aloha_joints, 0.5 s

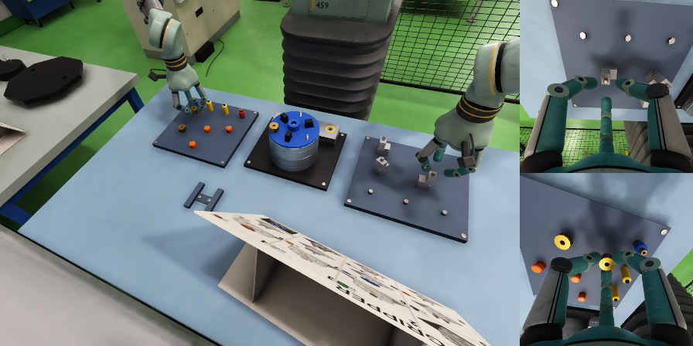R joints 88 68 -97 116 -125 98 32, 411 -361 42, 0 0 -100, -97 24 0, 21, tips 0 -18 146, 16 9 146, -16 9 146. L joints 91 61 -93 110 -124 106 -42, 451 332 84, 0 0 -100, 54 -84 0, 31, tips 0 24 146, 21 -12 146, -20 -12 146. Torso joints 370. Base. Camera 937 171 590, -52 -32 -79, -41 91 -10
[1.580, 1.071, -1.615, 1.924, -2.168, 1.853, -0.735, 0.22, 0.000, 0.024, 0.146, 0.021, -0.012, 0.146, -0.020, -0.012, 0.146, 1.535, 1.195, -1.701, 2.028, -2.181, 1.716, 0.558, 0.15, 0.000, -0.018, 0.146, 0.016, 0.009, 0.146, -0.016, 0.009, 0.146, 0.370, 0.000, 0.000, 0.000]

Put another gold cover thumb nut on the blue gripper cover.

[1.551, 1.072, -1.584, 1.924, -2.186, 1.866, -0.741, 0.22, 0.000, 0.024, 0.146, 0.020, -0.012, 0.146, -0.020, -0.012, 0.146, 1.601, 1.052, -1.718, 2.116, -2.157, 1.755, 0.321, 0.04, 0.000, -0.012, 0.144, 0.010, 0.005, 0.143, -0.009, 0.005, 0.143, 0.372, 0.000, 0.000, 0.000]
